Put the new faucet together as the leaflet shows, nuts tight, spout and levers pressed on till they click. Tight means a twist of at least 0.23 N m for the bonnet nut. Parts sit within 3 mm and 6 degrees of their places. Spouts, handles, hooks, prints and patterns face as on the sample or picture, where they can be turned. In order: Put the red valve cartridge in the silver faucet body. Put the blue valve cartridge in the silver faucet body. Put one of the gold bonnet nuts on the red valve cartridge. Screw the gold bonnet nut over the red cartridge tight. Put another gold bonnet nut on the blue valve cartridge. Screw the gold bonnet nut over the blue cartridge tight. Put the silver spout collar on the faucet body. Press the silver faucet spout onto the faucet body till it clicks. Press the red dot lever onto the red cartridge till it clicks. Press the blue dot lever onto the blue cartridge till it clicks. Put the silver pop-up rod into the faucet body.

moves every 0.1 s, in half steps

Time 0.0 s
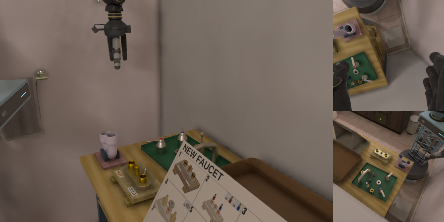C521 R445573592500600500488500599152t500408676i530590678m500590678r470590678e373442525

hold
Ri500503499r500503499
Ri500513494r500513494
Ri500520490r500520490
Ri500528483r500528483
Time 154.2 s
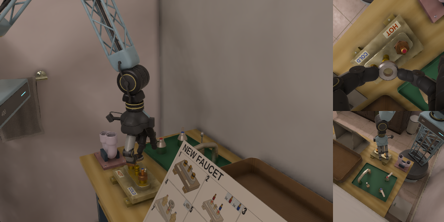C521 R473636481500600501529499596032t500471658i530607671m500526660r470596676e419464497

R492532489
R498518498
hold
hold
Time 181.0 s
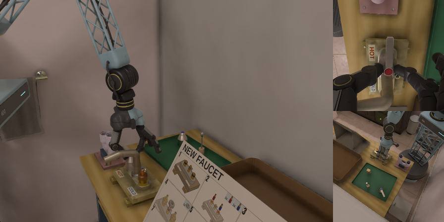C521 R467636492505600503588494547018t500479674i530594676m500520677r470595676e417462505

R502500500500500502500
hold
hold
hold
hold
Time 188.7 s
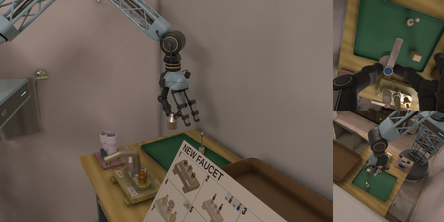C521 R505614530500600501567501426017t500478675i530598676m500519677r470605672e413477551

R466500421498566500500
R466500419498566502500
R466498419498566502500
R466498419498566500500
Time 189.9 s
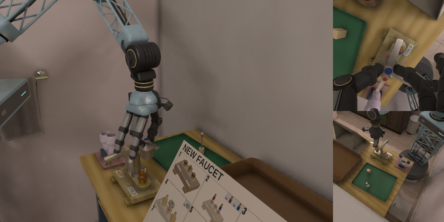C521 R482616475501600501437501423017t500478675i530598676m500519677r470605672e418476543

R474550440498530500500e540536484
R486552472498514502500
R494540491
R500520500
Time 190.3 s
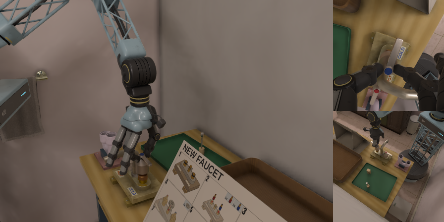C521 R479626469500600500429500429017t500478675i530598676m500519677r470605672e424483540

hold
hold
hold
R500500500
R500502498498502500500
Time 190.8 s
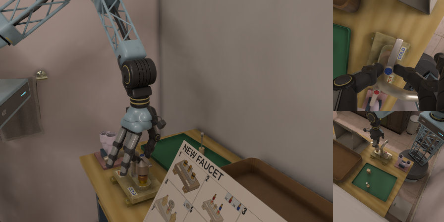C521 R479626470500600500429500429017t500478675i530598676m500519677r470605672e425483540

R501504496
R502506498498504500500
R502506498
R500508498
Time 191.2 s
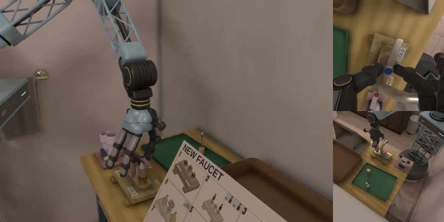C521 R480627469499600499428499431017t500478675i530598676m500519677r470605672e426485541

R500510500
R500510500
R500510500
R500510498
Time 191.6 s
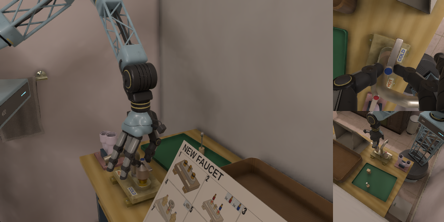C521 R479630469499600499428499431017t500478675i530598676m500519677r470605672e427486541

R500512500
R500510500
R498510500
R498510500
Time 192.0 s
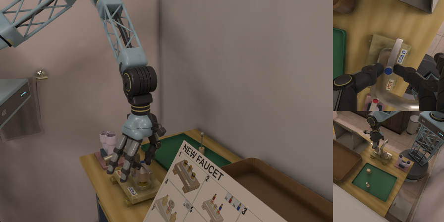C521 R479632469499600499428499431017t500478675i530598676m500519677r470605672e428487540

R500512500
R500512500
R500512498
R500510498
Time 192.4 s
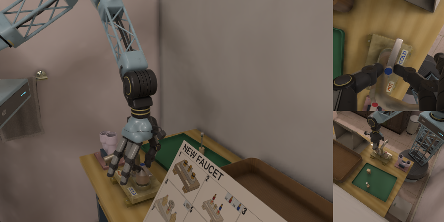C521 R479635469499600499428499431017t500478675i530598676m500519677r470605672e429488540

R500510498
R502510498
R502514498
R502518498
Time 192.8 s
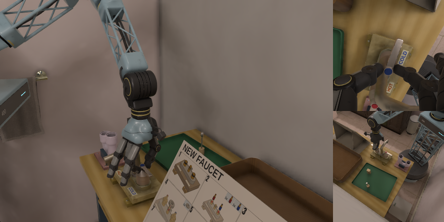C521 R479636469499600499428499431017t500478674i530598676m500519677r470605672e430489540

R502522498
R502526498
R502530498500500498500e513520502
R502536498e515522501
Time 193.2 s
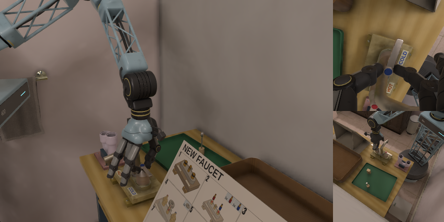C521 R479636469500600498428499431018t500478674i530598676m500519676r470605672e430490540

R502500498500500500500e499496494
R502500498
hold
hold
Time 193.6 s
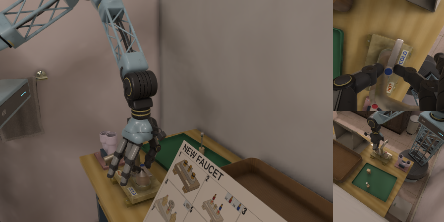C521 R479636469499600498428498431017t500479674i530598676m500519677r470605672e430489540

hold
hold
R501500496
hold
R501498496
R501496496
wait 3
R501494496
R501492496
R500498500
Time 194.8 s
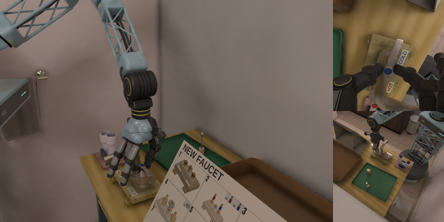C521 R479635469499600499428498431017t500478674i530598676m500519677r470605672e429489540

R500500498
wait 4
R502498498t500526488i500499500m500461479
Rt500513495m500480492
Rt500499500i500501500m500499500
R501496496i500501500m500501500
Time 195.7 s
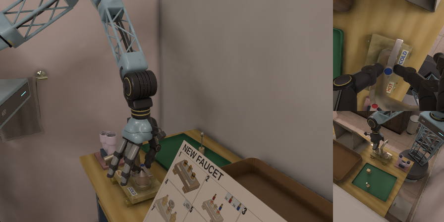C521 R479635469499600499428498431019t500477675i530597676m500520677r470605672e429489540

R502494498
R502484498t500500499
R502470502t500499500m500501500
R511452512500498500500t500496500m500503500
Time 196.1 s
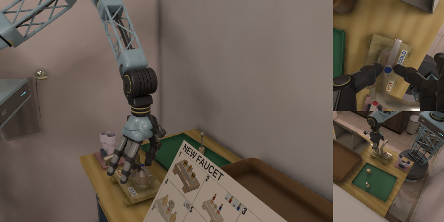C521 R480632469499600499428499431021t500476675i530598676m500521677r470605672e428487540

R524444530500492500500i500510494m500505500r500507495
R546452558500482500500t500496501i500518489m500505500r500511493
R567468581500472500500i500520487r500511492e481502538
R577486595500466500500t500498501i500514490m500502501r500512491e491516538
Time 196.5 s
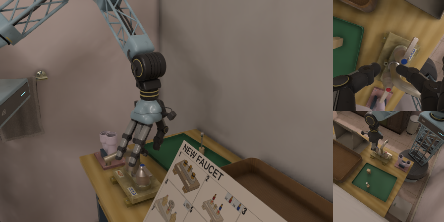C521 R488623479500600498436499423031t500472675i530613666m500526677r470613666e422483545

R582494596502462500500i500509492r500510492e498522531
R582498596502460500500i500507494r500508493
R582500596502458498500
R580502599502456498500
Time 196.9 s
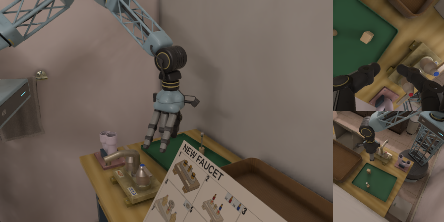C521 R503622497500600499457499410033t500471676i530623658m500527678r470622659e423489551

R580498597502456498500r500504496
R581500594502458500500e519536513
R581502594502460500500e523544512
R581506594504464499500r500503497e526548507
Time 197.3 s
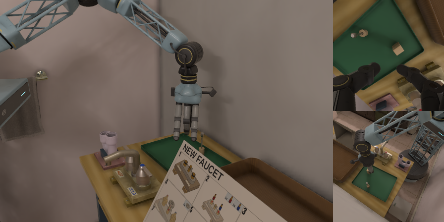C521 R522622520500600499490499400033t500471676i530624657m500527678r470621660e426496554

R577512591504468497500
R566524577502474498500
R550536560502482498500
R529540533502492500500r500503497
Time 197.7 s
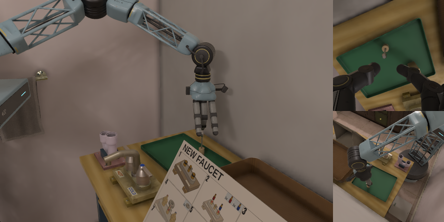C521 R535627536500600499510499400033t500471676i530624657m500527678r470620661e432508556

R510534510
R500520500502500498500
R498506498r500503497
hold
